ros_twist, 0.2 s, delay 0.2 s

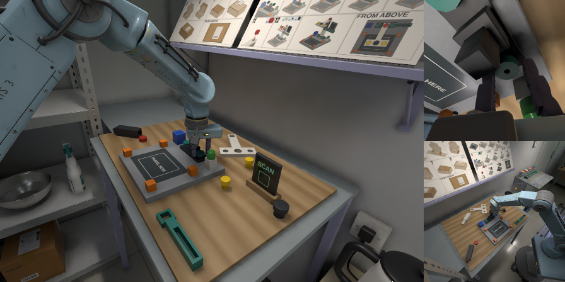R 596 -187 63, 0 0 -100, 46 -89 0, 32. Camera 43 -358 392, 87 19 -44, 24 -97 5

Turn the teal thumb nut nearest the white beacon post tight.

twist: {linear: {x: -0.005, y: -0.030, z: -0.002}, angular: {x: -0.01, y: 0.00, z: 2.00}}
gripper: {position: 0.032}
